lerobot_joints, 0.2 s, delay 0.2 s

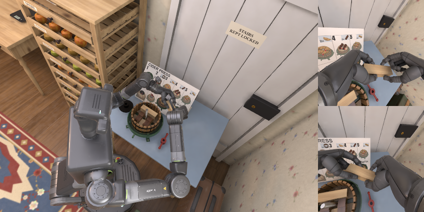R joints 79 5 -69 95 52 -74 77, 451 179 276, -15 44 -88, 96 29 -2, 21, tips 15 21 124, 15 72 125, 7 43 73, -10 40 65, -22 39 59. L joints 16 29 14 132 54 -88 73, 439 230 270, 27 -81 -53, -88 -42 20, 30, tips 15 -23 125, 24 -65 126, 6 -69 125, -10 -43 56, -22 -42 51. Torso joints 296. Base. Camera 124 -355 1225, 21 51 -83, 97 -19 13
{"right_j1.pos": 78.5, "right_j2.pos": 5.2, "right_j3.pos": -69.4, "right_j4.pos": 95.2, "right_j5.pos": 52.2, "right_j6.pos": -73.7, "right_j7.pos": 77.5, "right_grip.pos": 22, "right_thumb_x.pos": 15.2, "right_thumb_y.pos": 21.5, "right_thumb_z.pos": 123.7, "right_index_x.pos": 15.3, "right_index_y.pos": 71.9, "right_index_z.pos": 124.8, "right_middle_x.pos": 6.5, "right_middle_y.pos": 43.5, "right_middle_z.pos": 73.2, "right_ring_x.pos": -9.6, "right_ring_y.pos": 40.1, "right_ring_z.pos": 65.0, "right_little_x.pos": -21.7, "right_little_y.pos": 39.2, "right_little_z.pos": 58.5, "left_j1.pos": 15.6, "left_j2.pos": 28.9, "left_j3.pos": 14.2, "left_j4.pos": 131.6, "left_j5.pos": 53.6, "left_j6.pos": -88.4, "left_j7.pos": 72.7, "left_grip.pos": 31, "left_thumb_x.pos": 14.8, "left_thumb_y.pos": -22.5, "left_thumb_z.pos": 124.5, "left_index_x.pos": 23.7, "left_index_y.pos": -65.2, "left_index_z.pos": 125.5, "left_middle_x.pos": 5.9, "left_middle_y.pos": -69.1, "left_middle_z.pos": 125.0, "left_ring_x.pos": -10.2, "left_ring_y.pos": -42.8, "left_ring_z.pos": 55.9, "left_little_x.pos": -21.8, "left_little_y.pos": -41.8, "left_little_z.pos": 50.8, "t1.pos": 296.2, "forward.pos": 0.0, "left.pos": 0.0, "turn_left.pos": 0.0}

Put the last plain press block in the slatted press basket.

{"right_j1.pos": 78.5, "right_j2.pos": 5.2, "right_j3.pos": -69.5, "right_j4.pos": 95.2, "right_j5.pos": 52.1, "right_j6.pos": -73.6, "right_j7.pos": 77.4, "right_grip.pos": 20, "right_thumb_x.pos": 14.7, "right_thumb_y.pos": 24.2, "right_thumb_z.pos": 124.6, "right_index_x.pos": 14.9, "right_index_y.pos": 69.8, "right_index_z.pos": 125.7, "right_middle_x.pos": 6.5, "right_middle_y.pos": 43.4, "right_middle_z.pos": 73.9, "right_ring_x.pos": -9.7, "right_ring_y.pos": 40.5, "right_ring_z.pos": 65.6, "right_little_x.pos": -21.6, "right_little_y.pos": 39.4, "right_little_z.pos": 59.3, "left_j1.pos": 15.6, "left_j2.pos": 28.9, "left_j3.pos": 14.2, "left_j4.pos": 131.6, "left_j5.pos": 53.6, "left_j6.pos": -88.4, "left_j7.pos": 72.7, "left_grip.pos": 16, "left_thumb_x.pos": 16.8, "left_thumb_y.pos": -45.6, "left_thumb_z.pos": 118.5, "left_index_x.pos": 21.9, "left_index_y.pos": -53.8, "left_index_z.pos": 121.8, "left_middle_x.pos": 5.5, "left_middle_y.pos": -58.3, "left_middle_z.pos": 121.2, "left_ring_x.pos": -10.5, "left_ring_y.pos": -42.3, "left_ring_z.pos": 55.7, "left_little_x.pos": -21.4, "left_little_y.pos": -41.8, "left_little_z.pos": 50.7, "t1.pos": 296.3, "forward.pos": 0.0, "left.pos": 0.0, "turn_left.pos": 0.0}
